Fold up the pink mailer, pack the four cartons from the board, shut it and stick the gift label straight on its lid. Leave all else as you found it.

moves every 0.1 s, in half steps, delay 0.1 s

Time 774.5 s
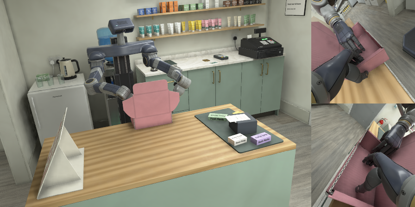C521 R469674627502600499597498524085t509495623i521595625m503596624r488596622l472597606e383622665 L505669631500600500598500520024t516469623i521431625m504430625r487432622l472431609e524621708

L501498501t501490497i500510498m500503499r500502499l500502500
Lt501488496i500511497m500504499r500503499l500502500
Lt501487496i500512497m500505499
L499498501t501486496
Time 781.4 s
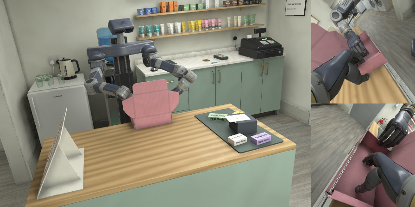C521 R469674627502600499597498524086t509495623i521595625m503596624r488596622l472597606e383622665 L510659635487599491596514524037t515478624i521427626m504426627r488426622l473426609e534622717

L509492502
L506514503i500499500m500500499
L503526503
L503530503i500497500
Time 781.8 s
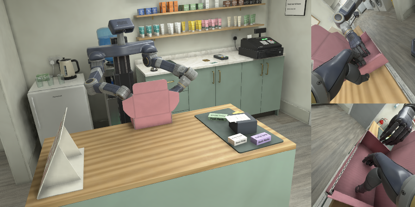C521 R469674627502600499597498524086t509495623i521595625m503595624r488596622l472597606e383622665 L511656635487599491596515524033t515478624i521431625m504429626r488428622l473426609e534620717

Li500497501
hold
Lm500501500
Li500497502
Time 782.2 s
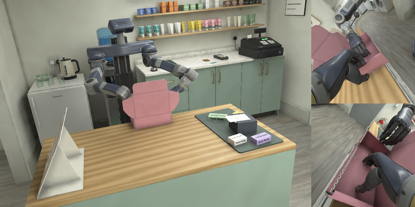C521 R469674627502600499597498524086t509495623i521595625m503596624r488596622l472597606e383622665 L511656635486598490596516524035t515478624i521430624m504427625r488428622l473426609e534621717

hold
Li501497502
L499516499i501497502m501501500
L494496497i501497502
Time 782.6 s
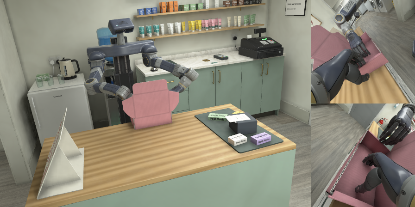C521 R469674627502600499597498524086t509495623i521595625m503596624r488596622l472597606e383622665 L511656635485598490596517524034t515478624i521429625m504428625r488428622l473426609e534621717

L485488489504506490500t500497500i501500500m500501500l500501500
L473488479508516483500t500499500i500501499
R493508507 L469496478510520480500t500499500i500504499r500502500l500502500
R493486507 L473508479509516484500t500495499i499505499m500502499
